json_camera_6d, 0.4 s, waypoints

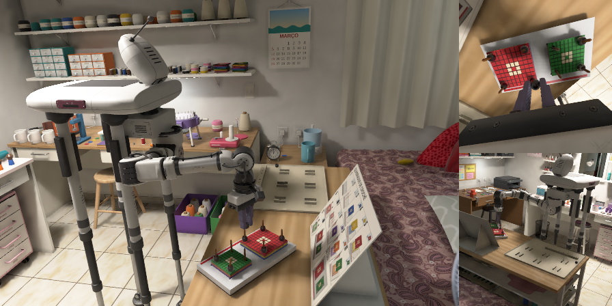R 55 228 1112, 6 94 34, -74 27 -62, 19. Base. Camera 723, -5 -94 -34
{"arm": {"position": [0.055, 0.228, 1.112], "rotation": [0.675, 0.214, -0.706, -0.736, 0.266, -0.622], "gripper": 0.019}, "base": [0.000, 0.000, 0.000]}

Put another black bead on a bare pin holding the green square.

{"arm": {"position": [0.047, 0.261, 1.037], "rotation": [0.674, 0.208, -0.709, -0.737, 0.262, -0.623], "gripper": 0.014}, "base": [0.000, 0.000, 0.000]}
